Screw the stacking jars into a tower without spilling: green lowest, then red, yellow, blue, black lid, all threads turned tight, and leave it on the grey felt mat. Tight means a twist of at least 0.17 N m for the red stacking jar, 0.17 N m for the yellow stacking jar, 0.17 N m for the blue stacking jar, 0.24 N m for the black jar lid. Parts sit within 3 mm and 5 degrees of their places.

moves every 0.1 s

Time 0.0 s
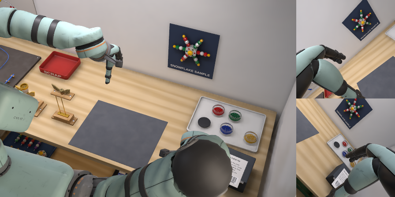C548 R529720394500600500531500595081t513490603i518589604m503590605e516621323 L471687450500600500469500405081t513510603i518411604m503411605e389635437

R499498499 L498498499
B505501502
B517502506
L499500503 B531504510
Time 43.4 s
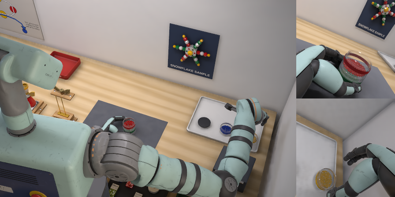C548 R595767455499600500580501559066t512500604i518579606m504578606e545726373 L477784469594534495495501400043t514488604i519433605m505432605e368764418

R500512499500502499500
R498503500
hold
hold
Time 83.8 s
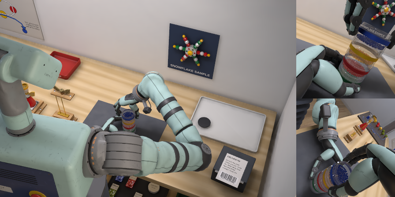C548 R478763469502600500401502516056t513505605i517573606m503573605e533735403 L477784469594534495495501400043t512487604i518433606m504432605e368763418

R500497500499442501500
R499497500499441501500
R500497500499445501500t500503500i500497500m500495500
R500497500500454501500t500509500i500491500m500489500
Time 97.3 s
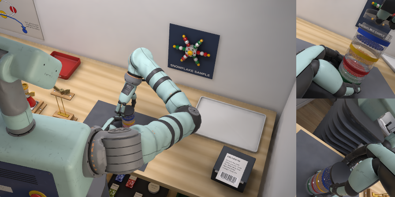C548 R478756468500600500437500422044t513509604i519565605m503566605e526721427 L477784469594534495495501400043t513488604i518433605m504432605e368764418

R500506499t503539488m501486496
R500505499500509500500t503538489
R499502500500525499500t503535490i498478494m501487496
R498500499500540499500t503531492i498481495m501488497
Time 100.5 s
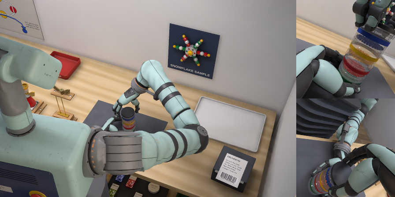C548 R477759468500600500404500472055t512505605i518573605m503573605e531727417 L477784469594534495495501400043t513488604i518433605m504432605e368763418

R500498500500453500500t500510500i500490500
R500498500500467500500t500505500i500496500m500495500
R499498500500485500500t500498500i500499500m500495500
R499498499t500506499i500496499m500498499
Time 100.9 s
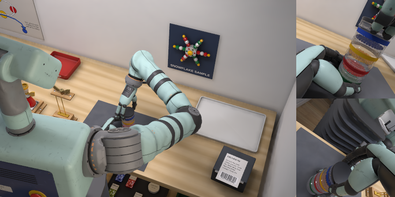C548 R478759468499600500437500423048t514508605i518568606m503568606e527720427 L477784469594534495495501400043t513488604i518433605m504432605e368763418

Rt500522497i500486498m500494499
Rt501536491i499478495m501490497
R499498499500508499500t501538489i499476494m501488497e500506495
R498499499500524499500t501539487i499475493m501485496
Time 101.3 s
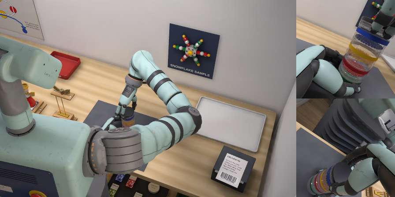C548 R478759468500600500433500426043t513511604i518566605m503568605e527721426 L477784469594534495495501400043t513488604i518433605m504432605e368763418

R498499499500540500500i499475493
R498499499500551500500t504538487
R498499500500556500500t504536489i498477494e514523460
R499499501500558500500t504530493i498482496m501488497
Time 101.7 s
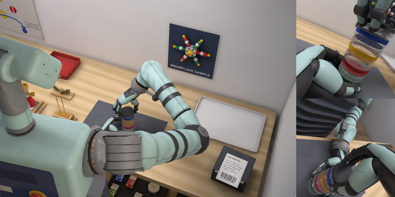C548 R477759468501600499401501489043t512511605i519565605m503568605e532730412 L477784469594534495495501400043t513488604i518433605m504432605e368763418

R499500501501558500500t503521496i498487498m500491498e508519461
R499500501501557500500t503513498i498492499m500494499
R499499501501557500500e498516474
R499500501501557500500t501518497i498488498m501492498
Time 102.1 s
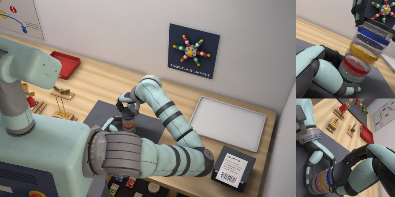C548 R477759469500600499429501570045t514510604i518566605m503568605e534737398 L477784469594534495494501400043t514488604i518433605m504432605e368763418

R499500501500558499500t502529494i499482496m501489498e483520494
R500499500500558499500t503538488i499475493m501486496
R500499501501554499500t503539488m501485496e465526511
R500499501501547498500i498475493
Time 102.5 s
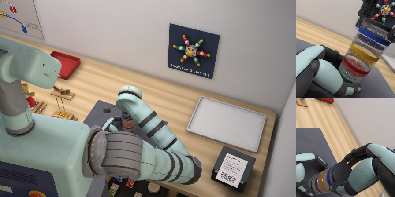C548 R477759469498600500506500600043t514511604i519565605m503568605e524746398 L477784469594534495495501400043t513488604i518433605m504432605e368763418

R500499500500532498500t501520497i498487498m500492499
R500499499499513498500t500500499i500501500m499500500
R500499499t500499500i500501500m500501500
Rt500499500i500501500m500502500
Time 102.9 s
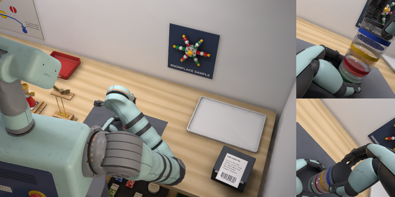C548 R477759470499600500534501594047t514508604i519567605m503569606e514752401 L477784469594534495494501400043t513488604i518433605m503432605e368763418

R500499499500491499500t500499500i500501500m500502500
R499499499500476500500t500499500i500502500m500503500
R499499498500460500500t499496500i499506500m500504500 Lt501462487m501515496
R500499498500449500500t498497500e541471488
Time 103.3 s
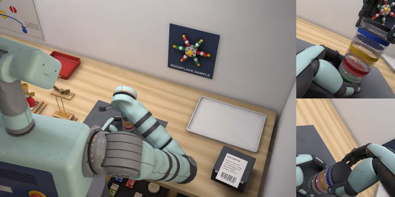C548 R477760469500600499510501599051t515507604i519569605m503571605e525745398 L477784469594534495495501400043t513488604i518433605m504432605e368764418

R500498498499443501500t499499500i499503500m500501500
R499498499500441501500e523476500
R499498500500442502500i499500500
R500498500500442502500t499501500e505484520
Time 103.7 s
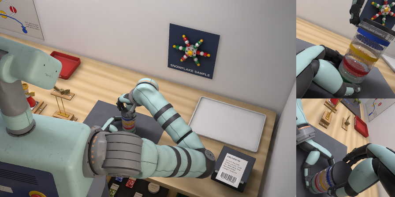C548 R477760469501600499424502565056t513505604i518573605m503573605e536734399 L477784469594534495495501400043t513488604i518433605m505432605e368764418

R500497499500441501500
R500497499499441501500e491485536
R500498499499442501500
R499498499500442501500
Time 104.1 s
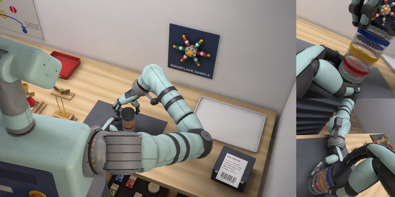C548 R478760468501600500401500483055t512506604i517573605m503573605e533728413 L477784469594534495495501400043t513488604i518433605m505432605e368763418

R499498500500445501500t500506500i500495500m500494500
R500497501499453500500t500511500i500489500m500489500
R500497500499467500500t500505500i500498500m500499500
R499498500500485500500t500515498i500494499m500498499
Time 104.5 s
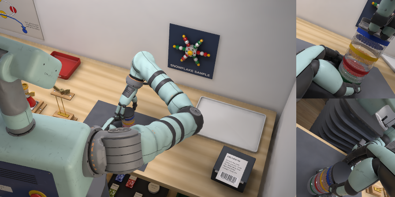C548 R478759468500600499434499424047t514509605i518568606m503568606e528720427 L477784469594534495495501400043t513488604i518433605m505432605e368763418

Rt501529494i500485498m501493498
R499498499500499499500t501536490i499479496m501489497
Rt501534490i499479496m501489497
Rt501538487i499475493m501483496
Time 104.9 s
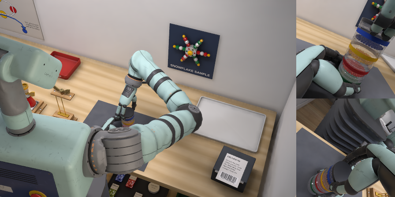C548 R478759468500600500437500422043t514512605i517568605m503569605e527719428 L477784469594534495495501400043t513488604i518433605m505432605e368763418

R498498499500509500500e502507494
R498498499500525500500
R499499499500540500500i499476494m500485496
R499499499500550500500t503537487i499478494e516520464
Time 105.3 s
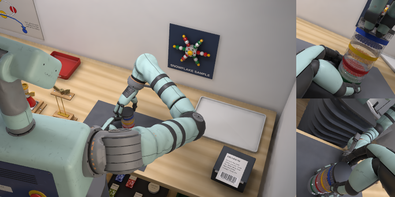C548 R477759468501600499414500449043t512511605i518566605m503568605e530723421 L477784469594533495495501400043t513488604i518433605m505432605e368763418

R499499500500556500500t504536488i499479495
R498499500501558500500t503532491i500481496m501487497
R498499500501557500500e510516462
R499499501501557500500
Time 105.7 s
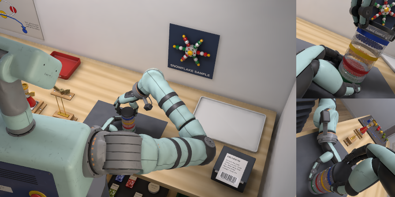C548 R477760468501600499405501533043t512511605i519566605m503568605e536731404 L477784469594534495495501400043t513488604i518433605m505432605e368763418

R499499501501558500500e500515475
R499499501501558500500
R499499501500558499500e484520496
R500499501500558499500
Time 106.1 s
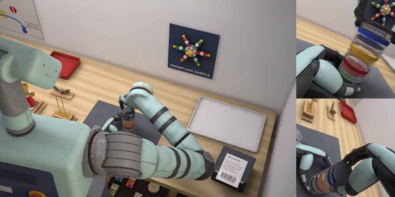C548 R477760469500600499465501594043t512511605i519566605m504568605e533738397 L477784469594534495495501400043t513488604i518433605m505432605e368763418

R500499501501551499500e468525511 Lt503462487m499514497
R500499501501539499500
R500499500500528499500t508531492
R500499500500519498500
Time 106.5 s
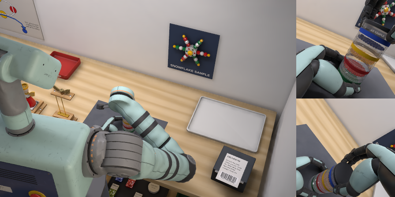C548 R477760469499600500526500597043t506512604i520566605m505570606e521747401 L477784469594533495494501400043t513488604i518433606m505432605e368763419

R501499499500511498500t513531492i497483497 L499501499
hold
Rt514531492
hold
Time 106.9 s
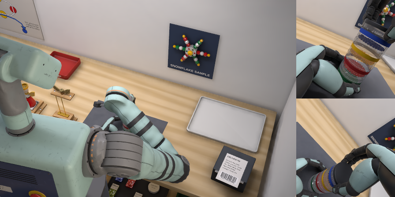C548 R477760469500600500534500594044t508512604i519566605m505570606e517749401 L477784469594533494494501400043t512488604i518432606m505432605e367763419

R500499500t513532491i497482496
R500499500499504500500t513533490i497481495m499485496
R500499499499509500500
R500498499500510500500t512535489i498480495
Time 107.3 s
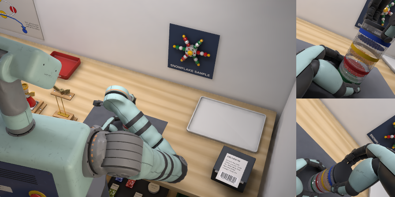C548 R477760469500600499539501592044t511511605i518566605m504569605e515751402 L477784469594533494493501400043t512487604i518432606m505431606e367763419

Rt512537488i498479495m499485496
hold
Lt506463487m498516496
hold
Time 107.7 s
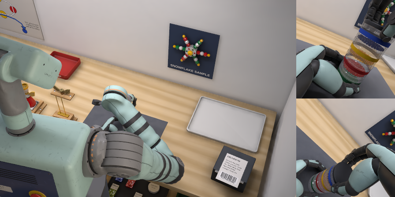C548 R477760469500600500542500591044t510511605i518566605m504569605e513751402 L477784469594533494493501400043t512487604i518432606m504431606e367763420

Rt507519497i499489499m500492499
R500499499500501500500t501500500i500499500m500499500
Rt501499500i500501500m500501500 L499500499t502480496i500513498m500509498
Rt502499500i499501500m500501500 L499499500t499500500i500499500m501500500
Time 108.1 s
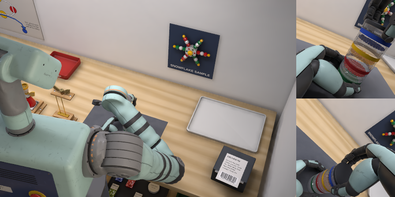C548 R477760469500600500542500591048t509509604i519567605m504571606e514751402 L477784469594534494494501400044t513488604i518432606m504431606e367763419

R500494500t502499500i499502500m500502500 L499498500t499500500m501499500
R500484500t501498500i500503500m500502500 L499498500t499500500i499498500m500498500
R505474502t501491500i500509500m500508500e487502510 Lt499500500i500498500m500498500
R515467505t501489500i500511500m499511500e489499513 Lt500501500i500497500m500497500
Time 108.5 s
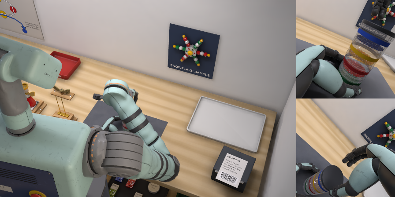C548 R479752470500600500543500590059t511504605i518574606m504576606e510752404 L477784469594534495495500400049t512491604i518429606m504429606e367763419

R528470509t501493500i500507500m499507500e502493512 L493496499t500509500i500492500m500492500
R540480514t501498500m500501500 L482492500t501513500i500488500m500488500
R546488516m500498500 L473483501t501510500i500491500m499491500
R546490516t501501500 L469471500i500497499m499497499
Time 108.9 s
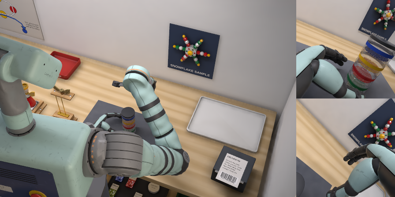C548 R495744476500600499543501590067t512499605i518579605m503580606e517747407 L470780470594534495495500400071t513501605i518418606m504418606e360763420

R538492513 L474460499t500501500m500501499e468492517
R526493508 L486451499i500501500e481491522
R515495504 L491447500m500501500
L488447500
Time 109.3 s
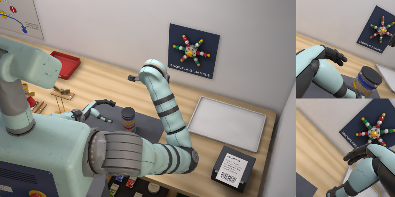C548 R508742480500600499543501590066t513500605i518579605m503579606e524743406 L461757470594534495495500400071t513503605i518419606m504419605e350760428

L486454499
L487466499e491492514
L491479499
L496491500
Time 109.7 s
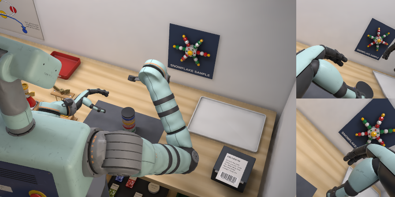C548 R508742480500600500543500590066t513500605i518579605m503579606e524742405 L457745470594534495495500400071t513503605i518419606m503419605e347757434

hold
L500498499
hold
hold
L499499499
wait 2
L499499498
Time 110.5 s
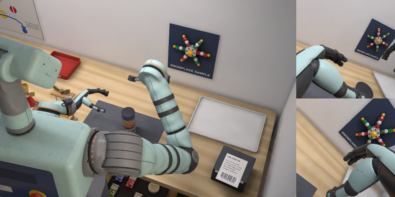C548 R508742480500600500543500590066t513500605i518579605m503579606e524743405 L457745470594534495495500400071t513503605i518419606m503419605e347757434

hold
hold
hold
hold
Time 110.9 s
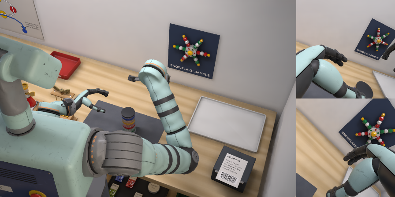C548 R508742480500600500543500590066t513500605i518579605m503579606e524743405 L457745470594534495495500400071t513503605i518419606m503419605e346757433

hold
hold
hold
hold
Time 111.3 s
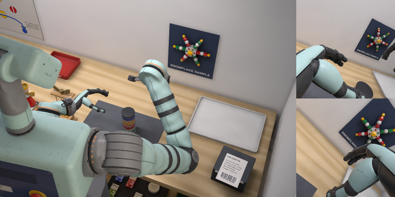C548 R508742480500600500543500590066t513500605i518579605m503579606e524743405 L457745470594534495495500400071t513503605i518419606m503419605e346757433

done
